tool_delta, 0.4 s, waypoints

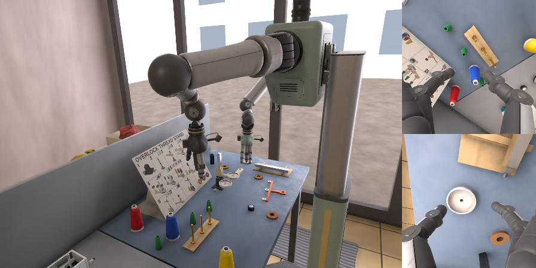R 246 655 1434, 0 100 0, -25 0 -97, 72, tips 0 -46 145, 23 102 129, 0 44 146, -23 102 129. L -30 454 890, 1 100 0, 24 0 -97, 46, tips 0 32 144, 23 -103 129, 0 -31 146, -23 -100 132. Base. Camera 701, -2 33 94, 100 5 0

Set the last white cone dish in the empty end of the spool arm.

R497484504500500504501t500500500i500500500m500500500r500500500 L500500500500500500501t500500500i500500500m500500500r500496496 B500500500
